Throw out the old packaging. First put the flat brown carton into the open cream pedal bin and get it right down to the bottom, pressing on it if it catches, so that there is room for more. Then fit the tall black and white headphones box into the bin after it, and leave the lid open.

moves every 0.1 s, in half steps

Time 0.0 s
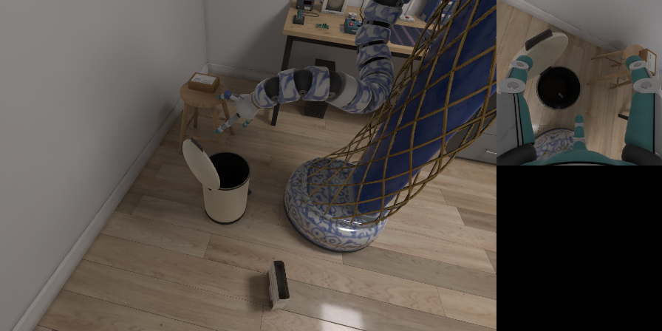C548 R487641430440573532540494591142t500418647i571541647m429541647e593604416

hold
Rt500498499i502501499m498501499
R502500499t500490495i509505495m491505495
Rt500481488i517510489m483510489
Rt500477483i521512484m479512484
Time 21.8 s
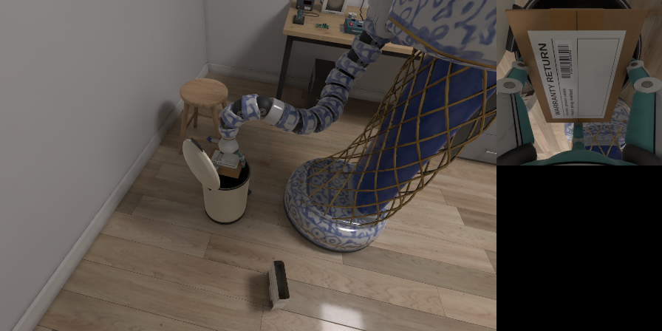C548 R487714440500600500569500573136t500420646i565535648m435534648e552647437

R500552500e500552500
R500544500e499546498
R500542500e499544496
R502532499e499540496
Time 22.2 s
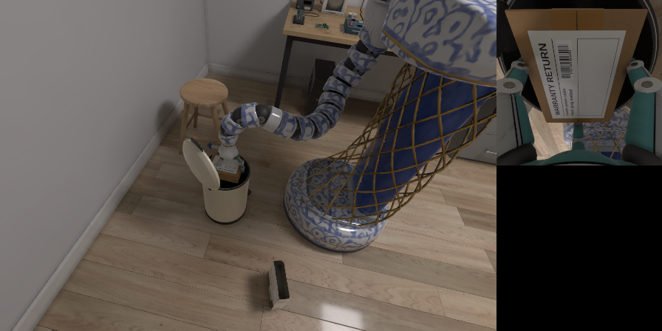C548 R486723440500600500569500573136t500420646i565535648m435534648e552656437

R502518499
hold
hold
hold
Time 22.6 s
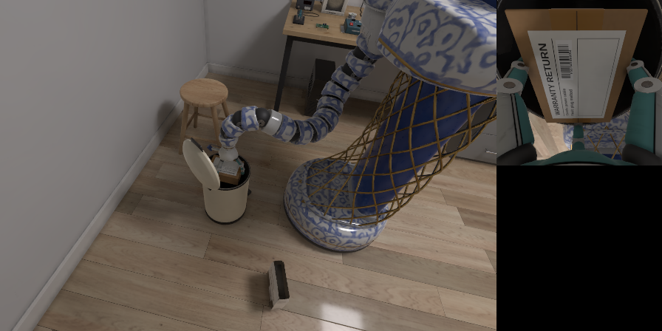C548 R487725439500600500569500573136t500420646i565535648m435534648e552659436

R500526500
R500556500
R503586500
R503602500501500502500
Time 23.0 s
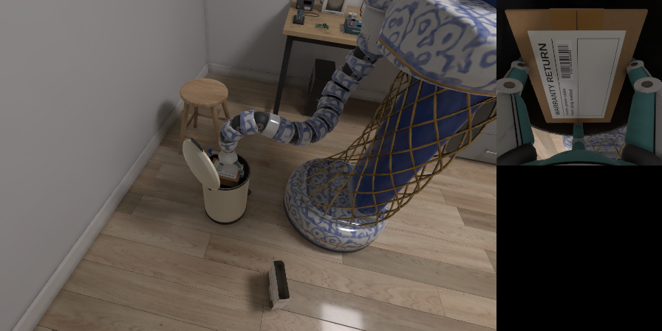C548 R486733440500600500569500573136t500420646i565535648m435534648e552663438

R504612499
R503614500
R504614499
R502614499
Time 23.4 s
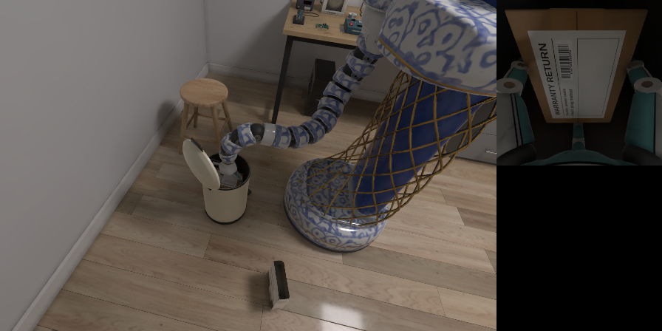C548 R486750440500600501569499573136t500420646i565535648m435534648e552674443

R503612500
R502612499
R503612500
R500612497
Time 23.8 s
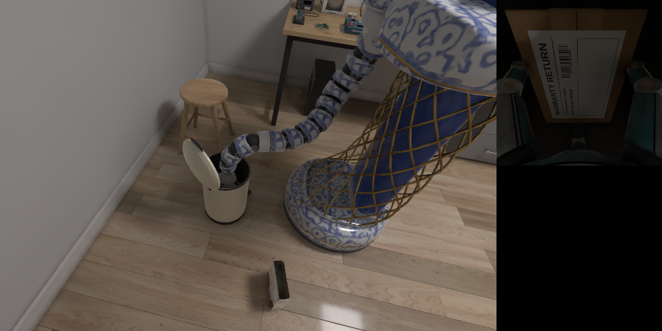C548 R486772440500600501568499573136t500420646i565535648m435534648e549684450

R502610499e466538553
R503606498
R503588500e464530542
R503570500e467524533
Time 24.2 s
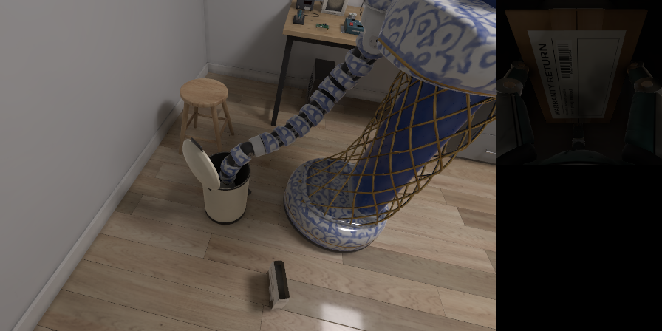C548 R486791440500600501569499573136t500420646i565535648m435534648e542690459

R502550499e470514523
R500534503498500501500t500511503i492491502m506492502e474508518
R503520500t500504501i497497501m502498501e488504511
R501508502t500499500i501500500m499501500e493504505
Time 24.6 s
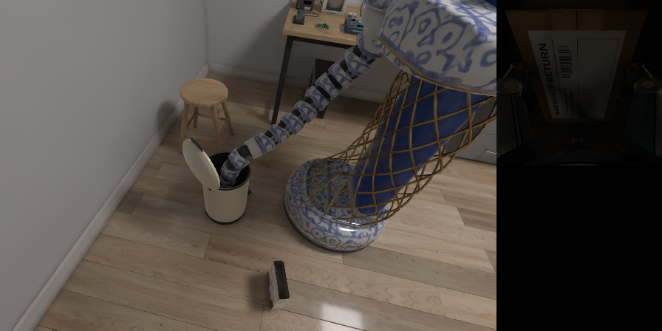C548 R487799440500600501568500573137t500420646i566536647m435535648e537691462

Rt500497500i503501500m498501500e500502500
Rt500495499i504502500m496502500
Rt500493497i508505497m490507497
Rt500494496i508506496m492506496
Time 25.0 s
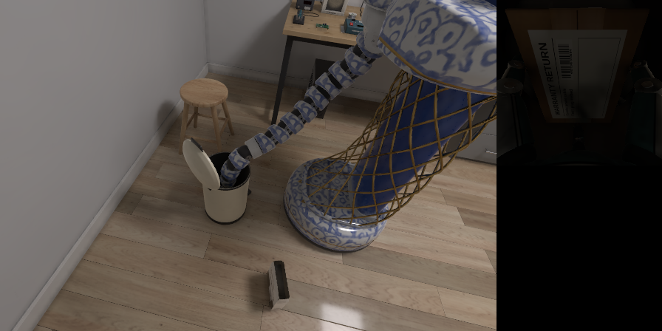C548 R487799440500600500568500573142t500414645i572539646m429538647e538692462

Rt500498499i505505497
Rt500502501i501502499m499502499
hold
Rm500501500
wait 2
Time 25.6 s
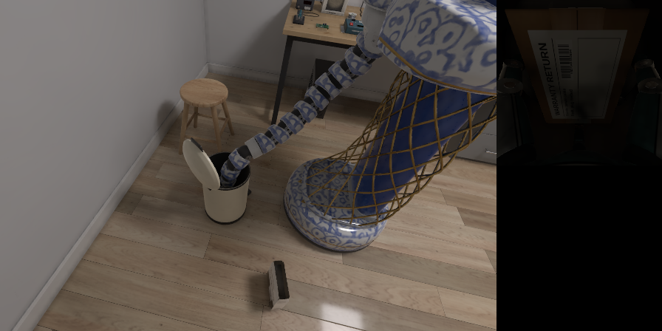C548 R487799440500600500568500573142t500413644i575543644m425543644e538692462

hold
R499476498
R499450498t500506503i494497503m506497503
R499424498t500513503i489494503m511494503
R504414499
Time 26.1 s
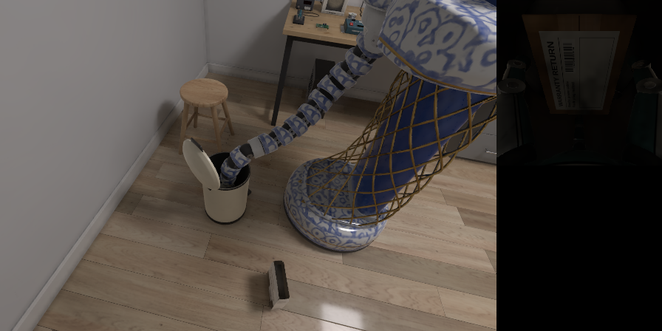C548 R486792439499600500568501573142t500419647i570540646m430540646e543691459

R503396500t500507500i489493500m511494500
R503384498i490494500m509495500
R501372502t500507500i490495500m509495500
R503366498t500508500i491495500m510494500
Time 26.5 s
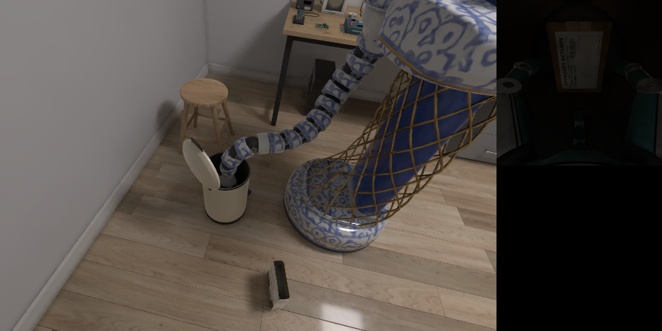C548 R486773440499600499568501573119t500428647i557533647m443533647e550686450

R503364498501500504500t500509500i496498500m503498500e528434446
R501362494499500508500t500508500i496498500m503498500e533432446
R501362492494500516500t500508500m502499500e546428444
R499360491493500525500t500499500i494497500m506497500e556432444
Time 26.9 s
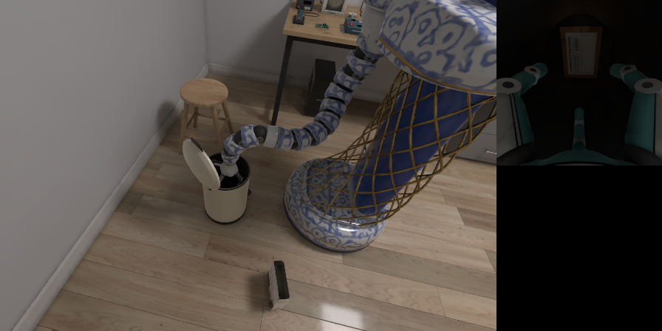C548 R486750439494600497568506573103t500440647i551530647m448530647e557675441

R500362493489500530500t500499500i499499500m502499500
R503366491490498531500t500499500i499499500m501499500
R505370482490494531500t500508500i492495500m508495500
R508376470491490533500t500503500i498499500m502499500
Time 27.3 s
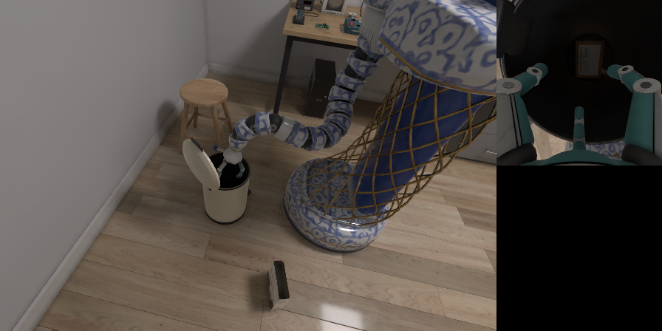C548 R486727438476597490565523572096t500441647i547527647m453527647e568663433

R515404451495478531500t500501500i503502500m497502500e566472462
R520434435499468527500e561508472
R524466420503460522500e554526480
R526484411504456519500e551524482
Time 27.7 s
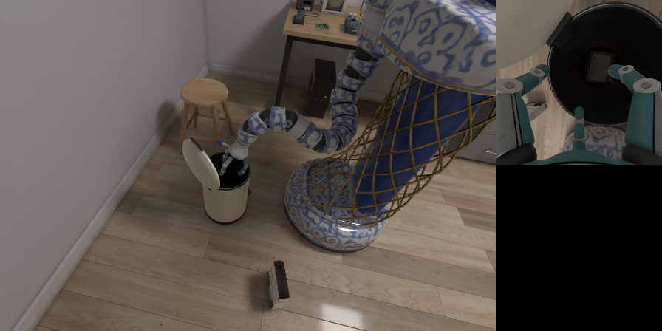C548 R489713428463591483548534581099t500442647i549529647m450529647e578662428

R528496410504456517500
R529500412506456515500e541522486
R530502413506456515500e538524488
R530502413506454515500e535524490
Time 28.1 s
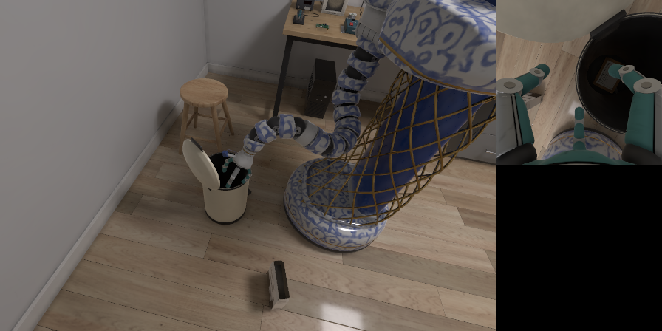C548 R493713413460589476522535591100t500442647i549529647m450529647e586665425

R529504416505454514500
R529504416505454514500
R531508418505456514500
R533512418505456514500
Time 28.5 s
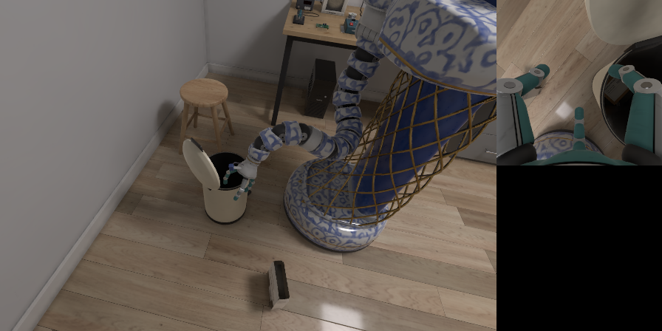C548 R498714398461586468494532594100t500442647i550529647m450529647e590668423

R534516420503456515500
R537518423503454515500
R538522425505454514500
R540526428504454512500
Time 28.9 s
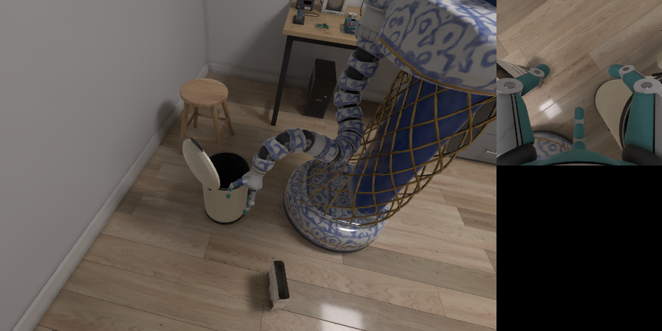C548 R504717384463584460467528590100t500442647i550529647m450529647e594671422

R541530430504456512500
R544532433504456512500
R546536434504454512500
R548540435504454512500
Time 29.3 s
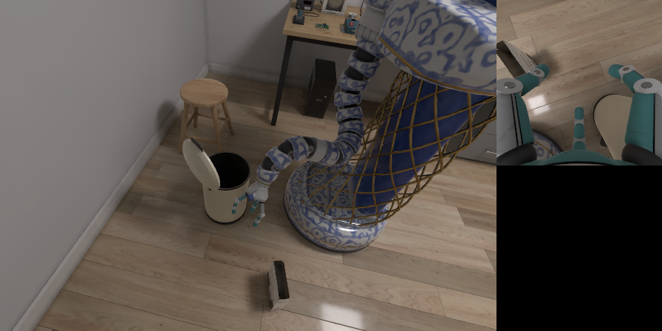C548 R512722372469583454442522579100t500442647i550529647m450529647e597675422

R549544437502454510500
R549548441502454510500
R549550444502454510500
R552554445502454510500
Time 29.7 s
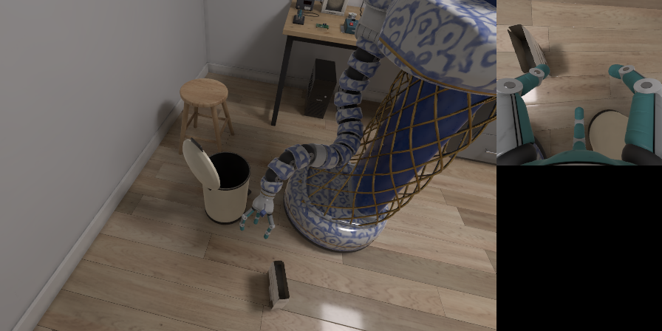C548 R520730362477582448422516560100t500442647i550529647m450529647e598680423

R556556444504454509500
R557558446504454509500
R556558447504454509500
R556560447504454509500
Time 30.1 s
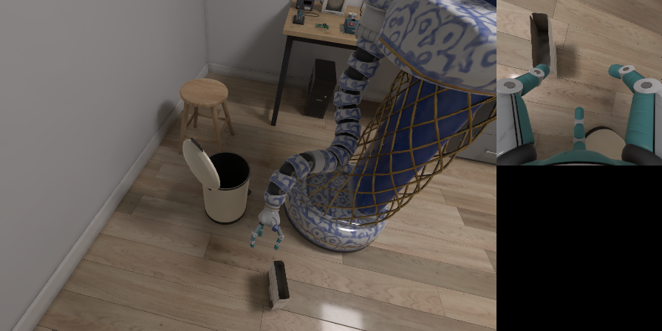C548 R530740352487583445408510537100t500442647i550529647m450529647e597685423

R554558448501454509500
R553556446501454509500
R552554449503456508500
R545548452504460509500
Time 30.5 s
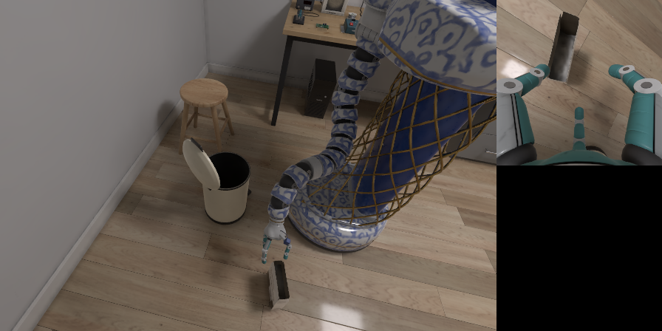C548 R540751343497583445401504511100t500442647i550529647m450529647e594689422

R540542460503466508500
R533532470502472506500
R522522482
hold
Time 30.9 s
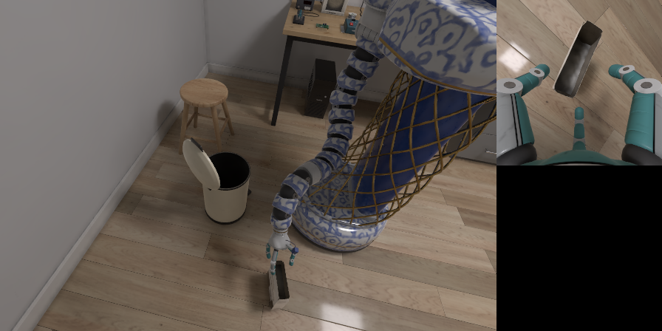C548 R546757337504584446400500493100t500442647i550529647m450529647e591691420

hold
hold
R500518486498498501500
R499538471
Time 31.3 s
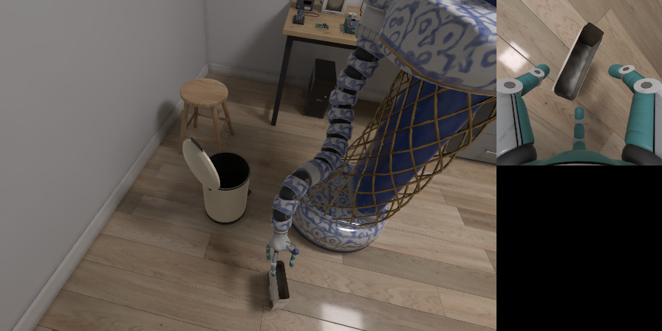C548 R546759335504584446400500492100t500442647i550529647m450529647e591691420

R501558460
R505566458
R505568458
R506564459t500506500i496498500m503498500
